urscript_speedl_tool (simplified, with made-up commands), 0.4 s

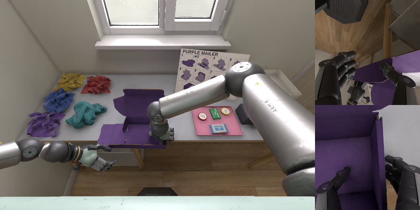R 24 696 326, 7 96 27, 100 -6 -3, 81, tips 0 -51 145, 23 49 147, 0 48 147, -23 49 147. L -234 678 206, 62 77 16, -42 15 90, 56, tips 0 38 145, 23 -36 147, 0 -36 147, -23 -36 147. Base. Head 0 52. Camera 1480, 0 79 61, 100 0 0

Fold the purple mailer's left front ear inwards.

right: speedl(in_tool([0.000, 0.000, 0.000, 0.00, 0.00, 0.00]), a=5)
right: rq_move(91)
right: set_thumb([0.000, 0.000, 0.000])
right: set_index([0.000, 0.000, 0.000])
right: set_middle([0.000, 0.000, 0.000])
right: set_ring([0.000, 0.000, 0.000])
left: speedl(in_tool([-0.065, 0.076, 0.057, 0.14, 0.02, 0.16]), a=5)
left: rq_move(142)
left: set_thumb([0.000, 0.000, 0.000])
left: set_index([0.000, 0.000, 0.000])
left: set_middle([0.000, 0.000, 0.000])
left: set_ring([0.000, 0.000, 0.000])
set_base([0.000, 0.000, 0.000])
set_head([0.00, 0.00])
